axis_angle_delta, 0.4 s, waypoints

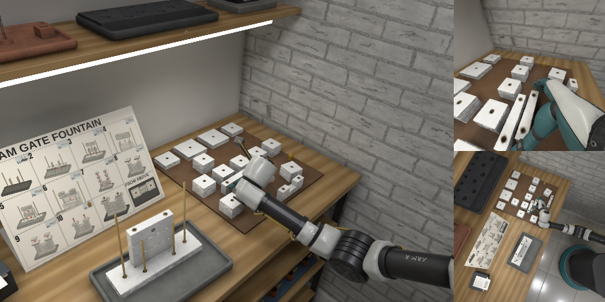R 585 -609 848, 51 -26 -82, -45 -89 0, 96, tips 15 -26 116, 21 118 116, 4 119 117, -12 120 113, -28 115 94. Base. Camera 401 302 1575, 22 -80 -56, -95 -31 6

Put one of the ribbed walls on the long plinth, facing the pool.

position: 0.1 0.0 -0.9; rotation: 0.03 -0.99 0.13 0.1; thumb: 0.0 0.0 0.0; index: 0.0 0.0 0.0; middle: 0.0 0.1 0.0; ring: 0.0 0.0 0.0; little: 0.0 0.1 -0.1
base: 0.0 0.0 0.0
